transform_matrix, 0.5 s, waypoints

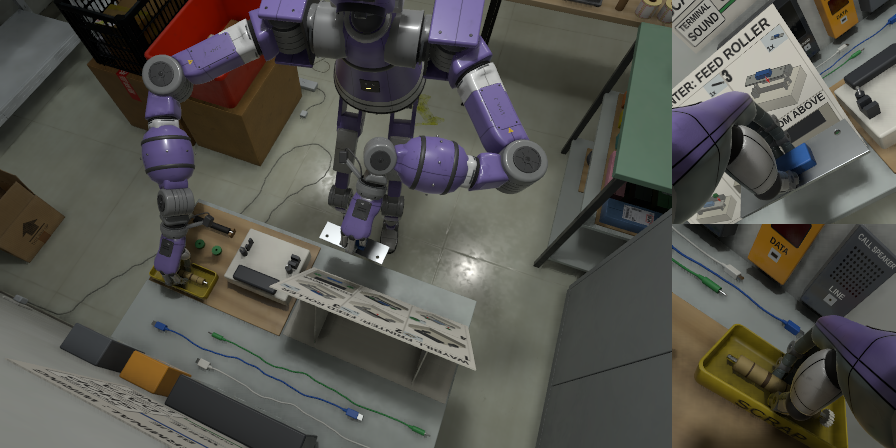R 605 -393 30, 7 -1 -100, 98 -17 7, 13, tips 16 31 124, 24 59 126, 6 60 125, -10 43 55. L 478 44 166, 7 -1 -100, -98 18 -7, 18, tips 14 -29 124, 23 -62 125, 7 -63 126, -10 -43 55. Base. Camera 887 151 1086, -43 -15 -89, -22 97 -6
right matrix: 0.168 0.983 0.073 0.605 0.986 -0.167 -0.013 -0.393 -0.001 0.074 -0.997 0.030; gripper: 0.013; thumb: 0.016 0.031 0.124; index: 0.024 0.059 0.126; middle: 0.006 0.060 0.125; ring: -0.010 0.043 0.055
left matrix: -0.179 -0.981 0.068 0.478 -0.984 0.179 -0.012 0.044 0.000 -0.069 -0.998 0.166; gripper: 0.018; thumb: 0.014 -0.029 0.124; index: 0.023 -0.062 0.125; middle: 0.007 -0.063 0.126; ring: -0.010 -0.043 0.055
base: 0.000 0.000 0.000

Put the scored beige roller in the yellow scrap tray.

right matrix: 0.168 0.983 0.075 0.605 0.986 -0.168 -0.013 -0.393 -0.001 0.076 -0.997 0.041; gripper: 0.020; thumb: 0.016 0.027 0.124; index: 0.024 0.063 0.126; middle: 0.006 0.063 0.125; ring: -0.010 0.042 0.056
left matrix: -0.176 -0.982 0.067 0.478 -0.984 0.176 -0.009 0.044 -0.003 -0.068 -0.998 0.167; gripper: 0.004; thumb: 0.017 -0.054 0.115; index: 0.022 -0.050 0.120; middle: 0.006 -0.049 0.120
